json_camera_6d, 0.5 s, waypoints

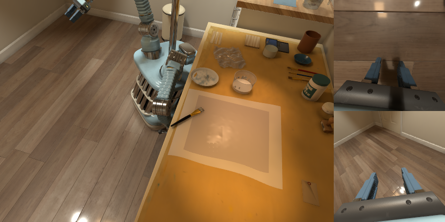R -541 -527 1323, -69 72 8, -59 -63 50, 60. L 26 257 1787, -7 64 76, 45 -66 60, 41. Camera 1580, 5 -65 -75
{"right": {"position": [-0.541, -0.527, 1.323], "rotation": [-0.412, -0.298, -0.861, -0.595, -0.628, 0.502], "gripper": 0.060}, "left": {"position": [0.026, 0.257, 1.787], "rotation": [-0.891, -0.384, 0.241, 0.448, -0.661, 0.602], "gripper": 0.041}}

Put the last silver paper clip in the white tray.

{"right": {"position": [-0.541, -0.527, 1.323], "rotation": [-0.412, -0.298, -0.861, -0.594, -0.628, 0.502], "gripper": 0.060}, "left": {"position": [0.064, 0.255, 1.808], "rotation": [-0.880, -0.398, 0.261, 0.471, -0.648, 0.598], "gripper": 0.041}}
